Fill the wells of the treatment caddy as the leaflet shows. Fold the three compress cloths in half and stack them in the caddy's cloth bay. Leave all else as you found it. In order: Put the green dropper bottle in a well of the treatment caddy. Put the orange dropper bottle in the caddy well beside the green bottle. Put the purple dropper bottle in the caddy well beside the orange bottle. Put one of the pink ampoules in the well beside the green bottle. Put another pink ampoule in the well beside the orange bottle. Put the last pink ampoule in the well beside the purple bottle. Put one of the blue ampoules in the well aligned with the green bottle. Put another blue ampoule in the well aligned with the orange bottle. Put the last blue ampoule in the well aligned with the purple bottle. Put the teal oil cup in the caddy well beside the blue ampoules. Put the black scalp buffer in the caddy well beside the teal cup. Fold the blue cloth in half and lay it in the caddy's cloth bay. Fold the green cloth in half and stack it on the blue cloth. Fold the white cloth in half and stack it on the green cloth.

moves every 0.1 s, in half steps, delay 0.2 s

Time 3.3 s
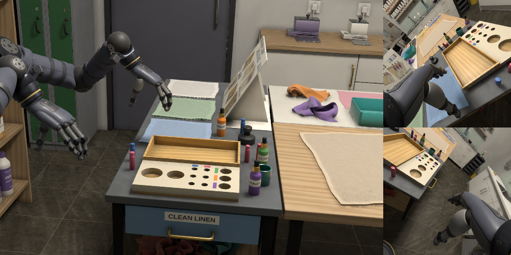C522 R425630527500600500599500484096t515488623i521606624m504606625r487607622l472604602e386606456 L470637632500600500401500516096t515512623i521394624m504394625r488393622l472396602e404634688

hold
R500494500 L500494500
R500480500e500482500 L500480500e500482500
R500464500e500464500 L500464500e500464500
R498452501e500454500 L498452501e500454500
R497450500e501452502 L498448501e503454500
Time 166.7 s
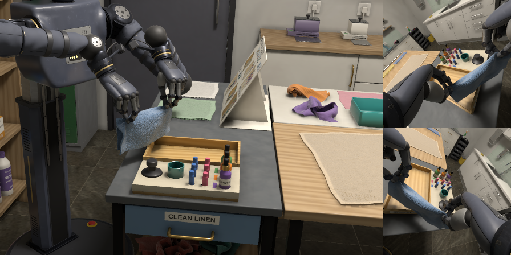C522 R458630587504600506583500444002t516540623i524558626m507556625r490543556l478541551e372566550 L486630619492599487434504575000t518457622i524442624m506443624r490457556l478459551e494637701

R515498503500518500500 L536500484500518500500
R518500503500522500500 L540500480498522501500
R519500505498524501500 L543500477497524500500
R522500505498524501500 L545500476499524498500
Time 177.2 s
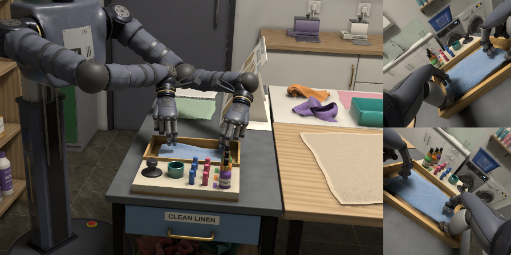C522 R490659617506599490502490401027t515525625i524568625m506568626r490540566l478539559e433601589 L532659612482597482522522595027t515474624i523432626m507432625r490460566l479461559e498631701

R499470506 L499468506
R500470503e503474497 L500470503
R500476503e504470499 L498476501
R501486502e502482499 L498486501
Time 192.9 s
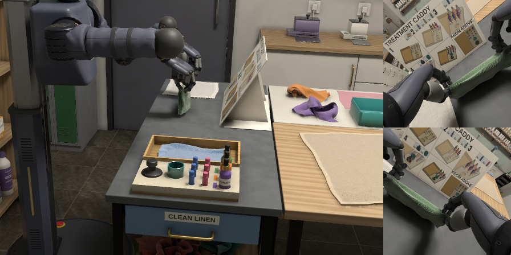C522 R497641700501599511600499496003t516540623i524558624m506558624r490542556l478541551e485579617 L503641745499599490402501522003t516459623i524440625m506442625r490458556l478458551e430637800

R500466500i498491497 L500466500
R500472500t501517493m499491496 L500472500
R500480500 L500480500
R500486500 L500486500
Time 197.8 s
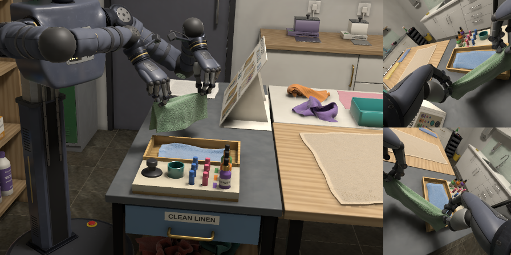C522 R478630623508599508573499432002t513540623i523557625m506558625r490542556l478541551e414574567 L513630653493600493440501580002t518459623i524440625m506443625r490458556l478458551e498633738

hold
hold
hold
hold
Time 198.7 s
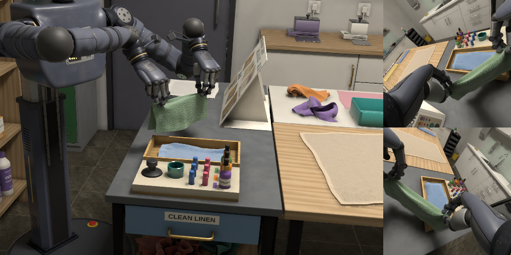C522 R478630623508599507573499432002t513540623i523557625m506558625r490542556l478541551e415574567 L513630653492599493441501580002t518459623i524440625m506443625r490458556l478458551e498633738

hold
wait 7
R500500497500502500500 L502500493500502500500
R499500493500506500500 L505500488500506500500
R498500488500508500500 L508500481500508500500
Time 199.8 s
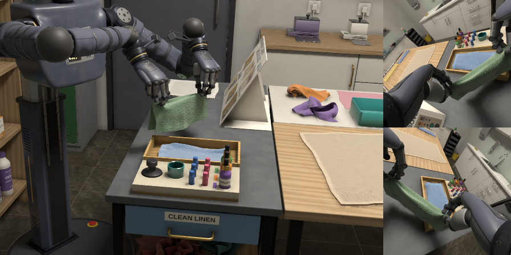C522 R478630623508599507573499431002t513540623i523557625m506558625r490542556l478541551e415574567 L513630652492599493441501581002t518459623i524440625m506443625r490458556l478458551e498633738

R499500486500510500500 L510500474499510498500
R499500483497514500500 L513500466499514498500
R501498479497516500500 L515500459499516498500
R501498476499518498500 L518500449497518500500
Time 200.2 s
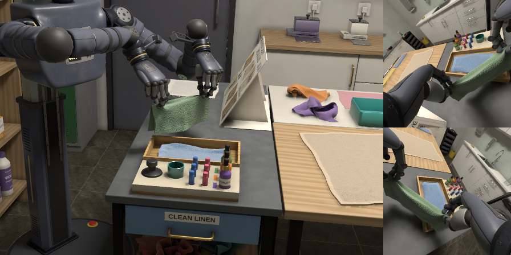C522 R478630620509599506567499426002t513540623i523557625m506558625r490542556l478541551e414575567 L515630647492599494448501585002t519459623i524440625m506443625r490458556l478458551e500633733

R501500473500522500500 L520500442497522500500
R501500470498524501500 L520500437499524498500
R504500471497524500500 L522498435499524498500
R504500471497526500500 L521498434497524500500
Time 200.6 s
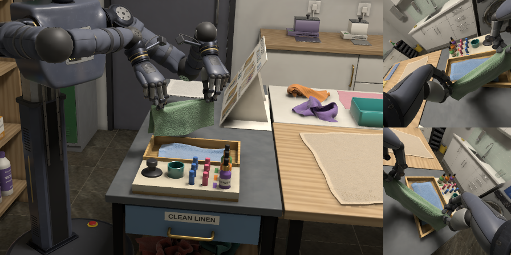C522 R479630614509599504555498417002t512540623i523557624m506559625r490542556l478541551e414575567 L519630635491599494462502592002t519459623i524440625m506443624r490458556l478458551e502631723

R504500471497526500500i499492497 L519500432497524500500
R506500472499526498500e504492505 L519500432499526498500
R507500471499526498500e504478507 L518500434499526498500
R507498471497524500500e506474511 L517500432497524500500
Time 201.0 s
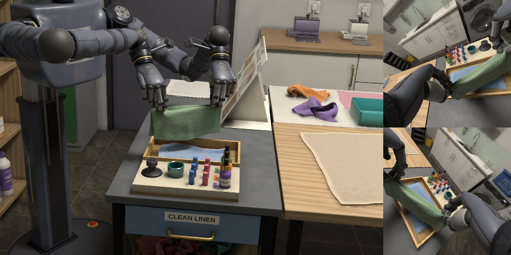C522 R480630608510599501538497408002t512540623i524556624m506559625r490542556l478541551e415575568 L524630621490599495479503598002t520458623i524440625m506443624r490458556l478458551e504627709

R508498472498524501500e506466513 L517498432497524500500t498484493
R510500471498526501500e507468515 L514498432496524498500
R510500471497526500500e506482511 L514498432496524498500
R510500474499524498500m500490495 L513500437499524498500
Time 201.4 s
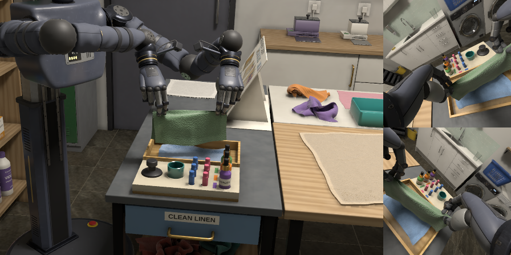C522 R482630601510599498521496402002t511540623i524556624m506559625r490542556l478541551e417568571 L527630606489599495498504600002t520458623i524440625m506443624r490458556l478458551e504620695

R509500480499522498500 L510500443499522498500
R507502489497520500500 L506500457499518498500
R505502496497516500500 L504502471497516500500
R504508492 L503508479
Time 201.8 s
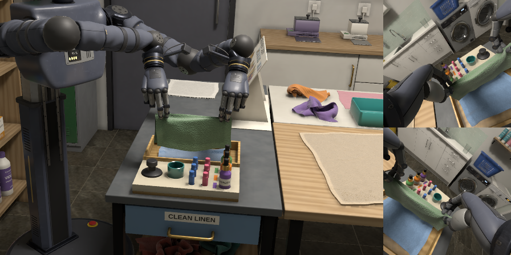C522 R484631597510599495504494400002t511541623i524555624m507559625r490542556l478541551e419569573 L529631594489599497514505599002t521458623i524440625m506444624r490458556l478458551e502611681

R504516483497504500500 L503516479496502498500
R502522480496502501500 L501520479496500498500
R500522487 L500522484494500499500
R499518493497500500500 L501518492
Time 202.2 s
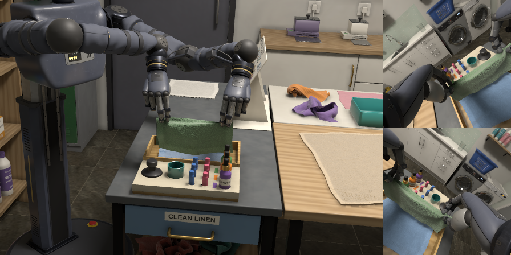C522 R485634594510599492500492400001t511541622i524555624m507559625r490542556l478541551e420571573 L530633589489599495519507598002t521458623i524440625m506444624r490458556l478458551e500609677

R499512496497500500500 L500514497
R499506498
hold
hold
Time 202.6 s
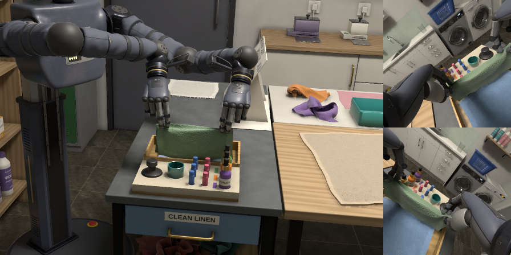C522 R485637592510599491500491400001t511541622i524555624m507559625r490542556l478541551e420572573 L530637588489599493518509598002t521458623i524440625m506444624r490458556l478458551e499610677

hold
hold
hold
hold
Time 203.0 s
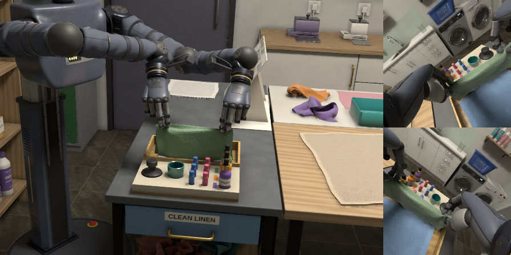C522 R484637592510599491500491400001t511541622i524555624m507559625r490542556l478541551e420572573 L530637588489599493518509598002t521458623i524440625m506444624r490458556l478458551e499610677

R500500500
hold
hold
hold
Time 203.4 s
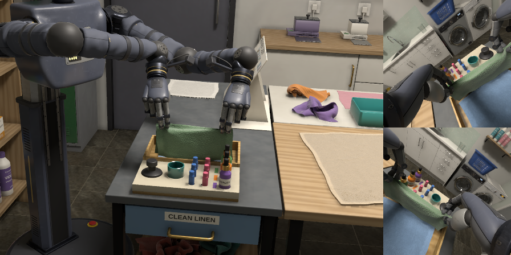C522 R485637592510599491500491400001t511541622i524555624m507559625r490542556l478541551e420572573 L530637588489599493518509598002t521458623i524440625m506444624r490458556l478458551e499610677

hold
hold
hold
hold
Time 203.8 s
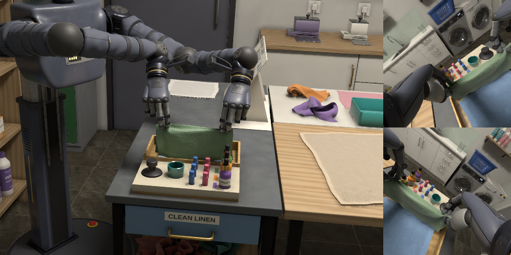C522 R485637592510599491500491400001t511541622i524555624m507559625r490542556l478541551e420572573 L530637588489599493518509598002t521458623i524440625m506444624r490458556l478458551e499610677

hold
hold
hold
hold
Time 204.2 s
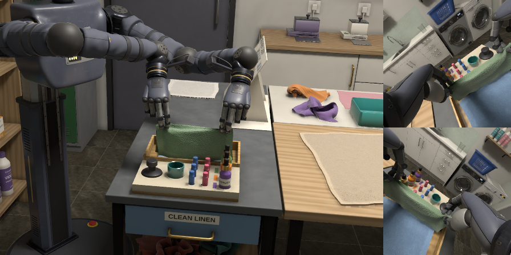C522 R485637592510599491500491400001t511541622i524555624m507559625r490542556l478541551e420572573 L530637588489599493518509598002t521458623i524440625m506444624r490458556l478458551e499610677

hold
hold
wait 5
R500504500 L500506500496500501500
R500510500497500500500 L500510500491500502500
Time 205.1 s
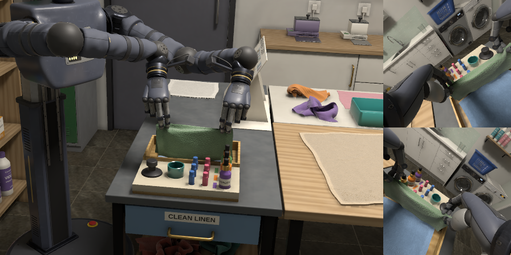C522 R485637592510599491500491400001t511541622i524555624m507559625r490542556l478541551e420572573 L530637588489599493518509598002t521458623i524440625m506444624r490458556l478458551e499610677

R498518501 L500518500488500502500
R500520503 L501520502486500501500
R501520507498500501500e509506508 L502522509486500501500
R500518513e512504511 L501518514490500500500
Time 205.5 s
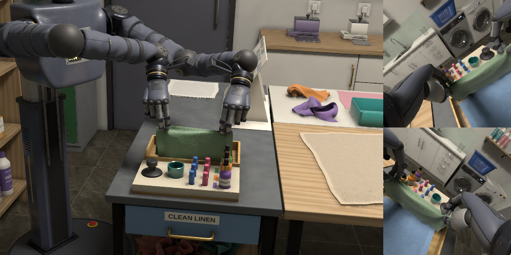C522 R484639593510599490500490401001t511541622i524555624m507559625r490542556l478541551e421574573 L530639587488598487518515597002t521458622i524440625m506444624r490458556l478458551e499615679

R501514520 L501514520494500499500
R501512523 L501512523
R501512523 L501512523498500501500t497485494
R502510522 L502510522498500501500
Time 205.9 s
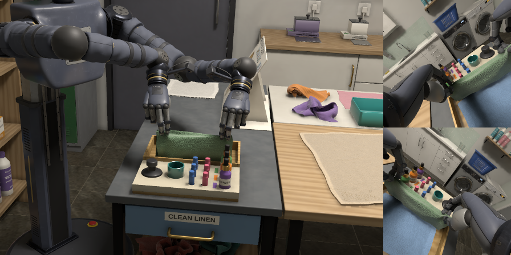C522 R485643596509599489500489401001t511541622i524555624m507559625r490542556l478541551e423576576 L530643590488597480518522596002t521458622i524439625m506443624r490458556l478458551e499621685

R502510522 L503510523
R501510523 L503512523
R501512523 L501512523
R502512522 L502512522
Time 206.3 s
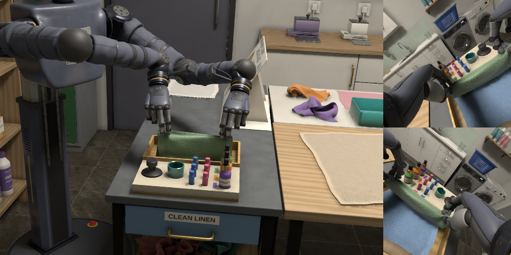C522 R485645600509599489500489401001t511541622i524555624m507559625r490542556l478541551e426578578 L531645595488597479518523596002t521458622i524439625m506443624r490458556l478458551e499625689

R501514520 L502514522
R501514520 L502514522
R501514520 L502514522
R501514520 L501514520
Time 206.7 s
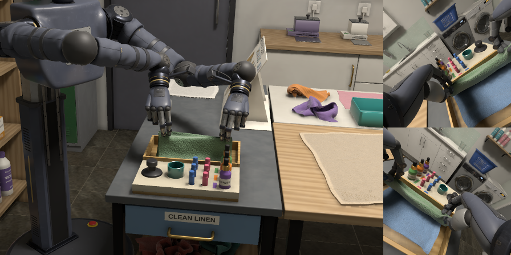C522 R486648605509599489500489401001t511541622i524555624m507559625r490542556l478541551e429580581 L531648600488597479518522596002t521458622i524439625m506443624r490458556l478458551e499628694

R501516517 L502514519
R501516517 L502518519
R501518517 L501518517
R501518517 L501516517503500500500
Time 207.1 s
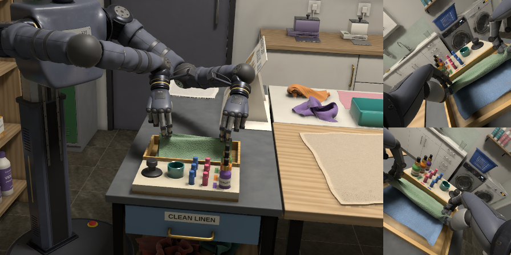C522 R486651609509599489500489401001t511541622i524555624m507559625r490542556l478541551e431583584 L532652604488597479518523596002t521458623i524439625m506443624r490458556l478458551e499631697

R500518516 L502518519
R500516516 L501518517
R500518516e505526509 L501518517502500499500e499508508
R500520516e504532507 L501518514e499506511
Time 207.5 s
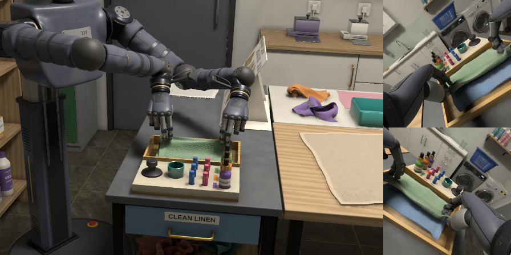C522 R486655612509599489500489401001t511541622i524555624m507559625r490542556l478541551e433586586 L532655608488597481518521596002t521458623i524439625m506443624r490458556l478458551e498633700

R500518513e502530506 L501518514503500500500
R502516512e501526504 L500516513504500499500
R500512510e500524503 L500514510
R501508507e498520501 L501510507503502500500
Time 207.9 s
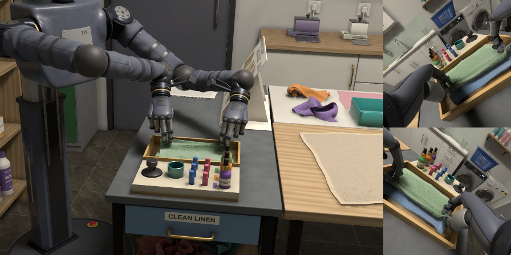C522 R487659615509599489500489401001t511541622i524555624m507559625r490542556l478541551e433592588 L532659611488598482518520596002t521458623i524439625m506443624r490458556l478458551e498634703

R500504503e500516503
Re500504500
hold
hold
